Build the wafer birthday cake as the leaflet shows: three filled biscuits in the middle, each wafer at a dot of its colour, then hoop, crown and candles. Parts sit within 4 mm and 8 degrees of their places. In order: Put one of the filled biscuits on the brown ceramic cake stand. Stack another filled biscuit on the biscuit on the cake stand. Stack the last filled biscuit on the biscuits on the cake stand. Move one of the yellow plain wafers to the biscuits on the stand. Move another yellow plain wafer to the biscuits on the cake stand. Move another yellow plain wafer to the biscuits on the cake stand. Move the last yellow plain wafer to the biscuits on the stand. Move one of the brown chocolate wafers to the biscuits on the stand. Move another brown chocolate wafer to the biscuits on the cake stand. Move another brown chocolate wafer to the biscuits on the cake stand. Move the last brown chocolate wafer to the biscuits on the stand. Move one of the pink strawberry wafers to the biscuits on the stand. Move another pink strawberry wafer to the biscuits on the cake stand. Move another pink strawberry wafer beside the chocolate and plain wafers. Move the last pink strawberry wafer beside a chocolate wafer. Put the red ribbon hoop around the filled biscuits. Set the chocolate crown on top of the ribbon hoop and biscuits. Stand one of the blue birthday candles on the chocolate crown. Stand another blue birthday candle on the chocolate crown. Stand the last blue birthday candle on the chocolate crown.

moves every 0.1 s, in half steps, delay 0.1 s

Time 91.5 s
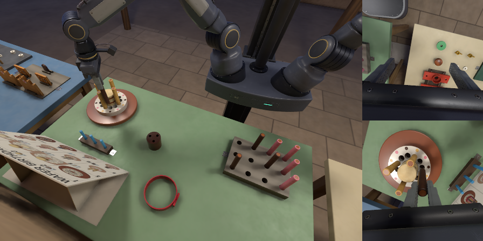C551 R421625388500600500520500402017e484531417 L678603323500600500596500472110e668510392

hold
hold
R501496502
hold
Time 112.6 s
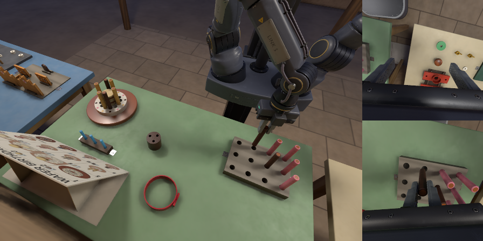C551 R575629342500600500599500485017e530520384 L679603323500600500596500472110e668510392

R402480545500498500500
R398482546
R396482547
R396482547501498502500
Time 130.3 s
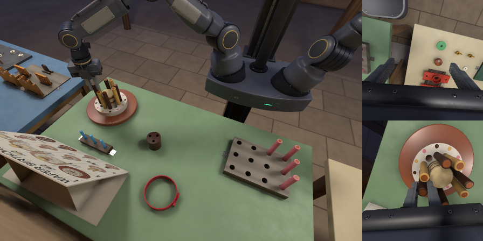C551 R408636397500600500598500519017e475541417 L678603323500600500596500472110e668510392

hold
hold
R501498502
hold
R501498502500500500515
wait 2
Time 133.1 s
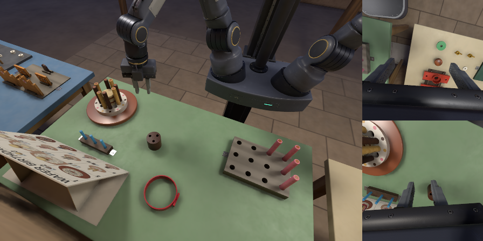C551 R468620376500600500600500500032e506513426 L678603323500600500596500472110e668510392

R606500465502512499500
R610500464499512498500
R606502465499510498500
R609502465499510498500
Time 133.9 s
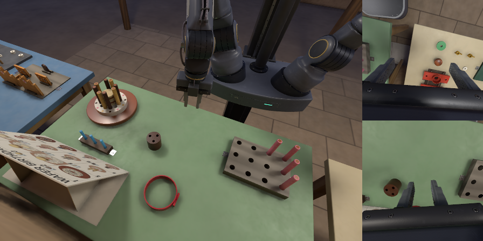C551 R515621361499600500599501484032e512511420 L678603323500600500596500472110e668510392

R609500465499512498500
R606502465499510498500
R607502463500510497500
R609502465500512497500
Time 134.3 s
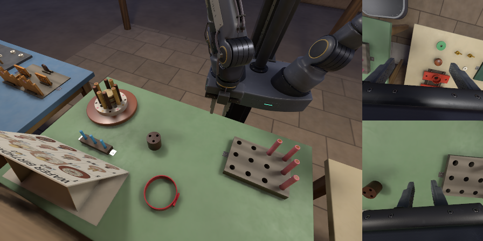C551 R538621353499600500597501475032e517512409 L678603323500600500596500472110e668510392

R606500465499512498500
R609500465500512500500e548514439
R607502463500510500500
R607502463499510498500
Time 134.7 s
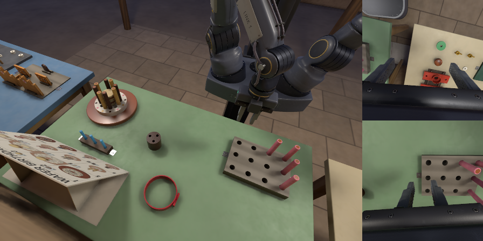C551 R561622345499600500594501467032e527514396 L679603323500600500596500472110e668510392

R606502465499510498500
R598512468499508498500
R584530473
R556558483499502498500
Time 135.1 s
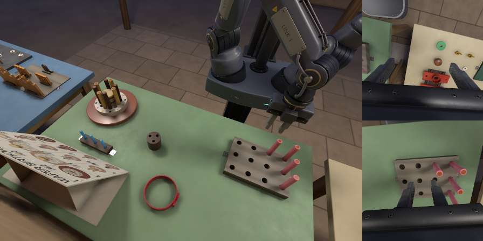C551 R583623338499600500592501460032e541519385 L679603323500600500596500472110e668510392

R528580493
R509578498
R498556501
R497528503
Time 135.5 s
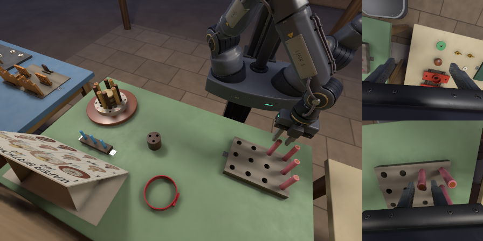C551 R592638335500600500591500460032e551526376 L679603322500600500596500472110e668510392

R497508503
hold
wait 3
R497498503
hold
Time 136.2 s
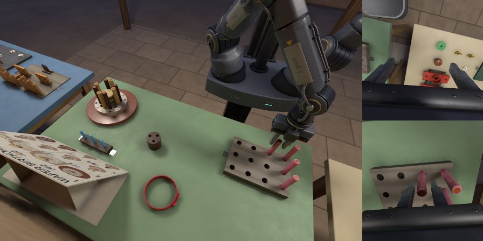C551 R592642335500600500592500460032e552528374 L679603323500600500596500472110e668510392

R497500503
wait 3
R500498503500500500483
hold
hold
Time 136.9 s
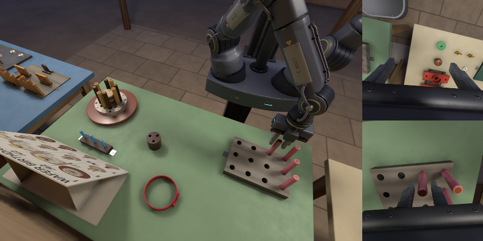C551 R591642335500600500592500460032e551528374 L679603323500600500596500472110e668510392

hold
hold
hold
R497488503500500500497
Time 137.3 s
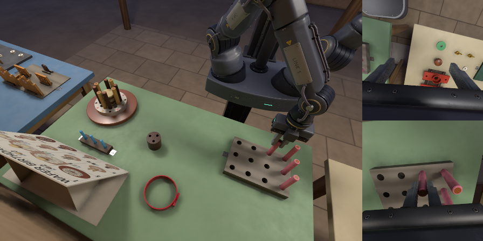C551 R591642335500600500592500460018e551528374 L679603323500600500596500472110e668510392

R497470503
R495448504
R489432506
R467434514
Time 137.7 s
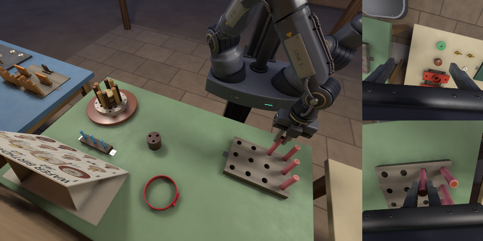C551 R591634335500600500591500460017e550525377 L679603322500600500596500472110e668510392

R435456525500502500500e444470539
R407474532500504500500
R397482536500506500500
R394484538500508500500
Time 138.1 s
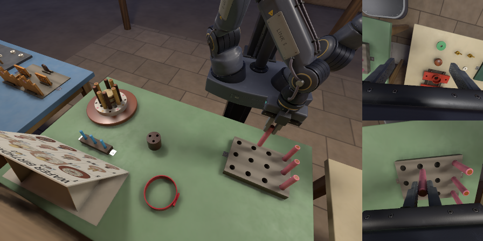C551 R576626340500600500591500458017e539518386 L679603323500600500596500472110e668510392

R392484539500508500500
R394484538501508502500
R394482538501508502500
R392482539500508500500
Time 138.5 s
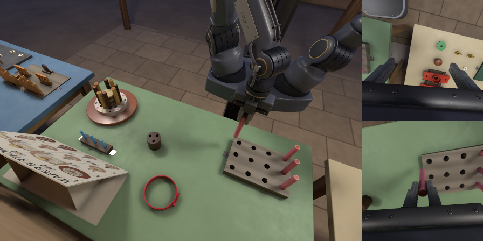C551 R553622347500600500588500453017e526513398 L679603323500600500596500472110e668510392

R390482539500510500500
R391484538501510502500
R394484538501508502500
R396484537500508500500
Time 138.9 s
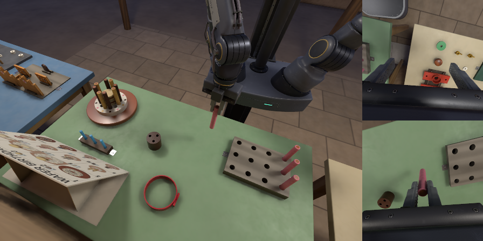C551 R530619355500600500585500447017e517511413 L678603323500600500596500472110e668510392

R392482539498508501500
R394482538500508503500
R396482537501510502500
R396484537500510500500
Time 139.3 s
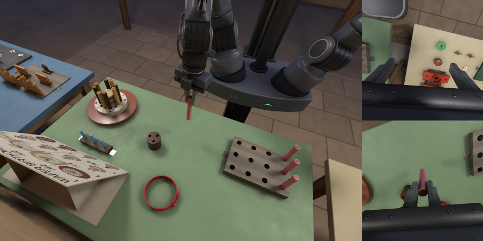C551 R507615363500600500581500442017e513510425 L678603323500600500596500472110e668510392

R392484539500508500500
R396484537501508502500
R396482537501510502500
R394482538500508503500
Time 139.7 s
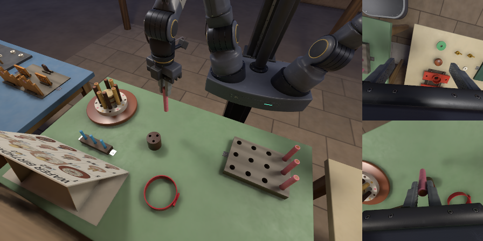C551 R484612370501600500577500436017e512510429 L678603323500600500596500472110e668510392

R397484538500508500500
R394484538500508500500
R396484537501508502500
R394482538500510503500
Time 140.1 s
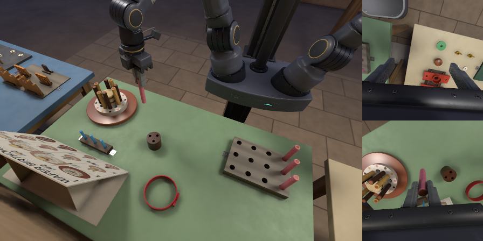C551 R462609377501600500573499432017e509512428 L678603323500600500596500472110e668510392

R395484540498510501500
R397486538500508500500
R400492536501508502500
R416512533501506502500
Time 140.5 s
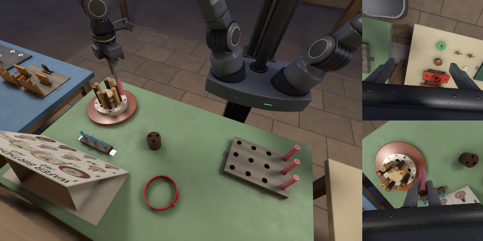C551 R439606385501600500569499427017e502516422 L678603323500600500596500472110e668510392

R438544528498506501500
R462576521
R480598514
R492594509
